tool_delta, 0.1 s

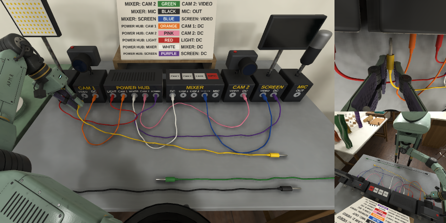R -357 445 476, 37 93 6, 93 -37 3, 12. Base. Head 0 46. Camera 1323, 0 72 70, 100 0 0

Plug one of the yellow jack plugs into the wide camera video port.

R503499500500500500488 E500499
